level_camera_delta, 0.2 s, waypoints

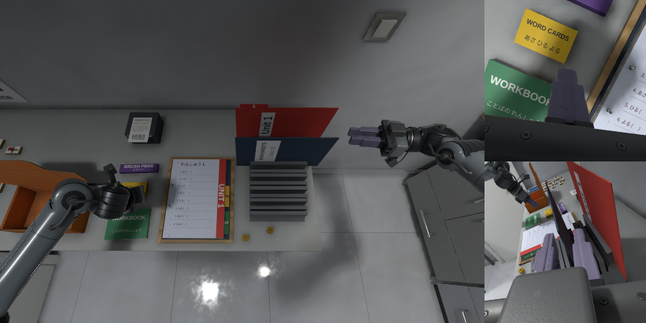R 317 562 332, -98 11 14, 16 17 97, 21. L -353 739 211, -16 92 35, 96 7 26, 0. Base. Head 0 66. Camera 844, 0 91 41, 100 0 0

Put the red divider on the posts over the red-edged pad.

R501480540510490490500 L500500500500500500501 B500500500
